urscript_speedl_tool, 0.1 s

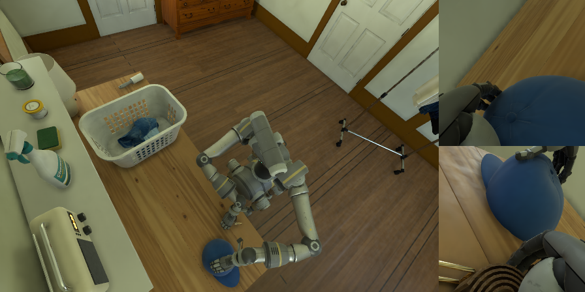R 245 1327 224, 0 100 0, -47 0 -88, 40, tips 13 10 104, 18 62 105, 3 63 105, -10 62 102, -23 67 92. L 200 1265 23, 0 100 0, 95 0 31, 81, tips 13 28 91, 18 -108 91, 3 -110 92, -11 -104 93, -24 -101 75. Camera 1347, 12 86 50, 99 -14 0

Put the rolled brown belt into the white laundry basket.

speedl(in_tool([0.000, 0.000, 0.000, 0.00, 0.00, 0.00]), a=5) # right
rq_move(140) # right
set_thumb([0.000, 0.000, 0.000]) # right
set_index([0.000, -0.015, 0.000]) # right
set_middle([0.000, -0.011, 0.000]) # right
set_ring([0.000, -0.015, 0.000]) # right
set_little([0.000, 0.000, 0.000]) # right
speedl(in_tool([0.000, 0.000, 0.000, 0.00, 0.00, 0.00]), a=5) # left
rq_move(0) # left
set_thumb([0.000, 0.000, 0.000]) # left
set_index([0.000, 0.000, 0.000]) # left
set_middle([0.000, 0.000, 0.000]) # left
set_ring([0.000, 0.000, 0.000]) # left
set_little([0.000, 0.000, 0.000]) # left
